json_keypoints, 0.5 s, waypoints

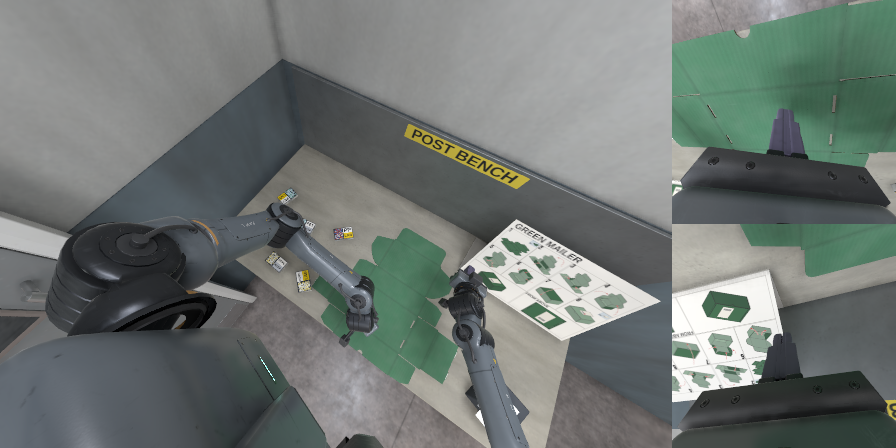R 660 -136 156, 80 13 -58, -16 99 0, 0. L 288 -22 57, 15 -14 -98, 10 99 -13, 0. Base. Camera 199 45 942, 26 30 -92, 76 -65 0
{"right": {"points": [564.3, -151.2, 226.3, 662.0, -145.7, 156.2, 658.9, -126.0, 156.2]}, "left": {"points": [270.1, -4.7, 174.1, 288.9, -11.7, 55.3, 286.9, -31.4, 57.8]}, "base": [0.0, 0.0, 0.000]}

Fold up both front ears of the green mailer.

{"right": {"points": [564.4, -151.3, 226.2, 662.5, -148.4, 156.1, 658.6, -123.7, 156.1]}, "left": {"points": [220.0, 74.7, 189.6, 218.8, 84.1, 69.6, 220.3, 64.1, 69.7]}, "base": [0.1, 0.1, 0.000]}
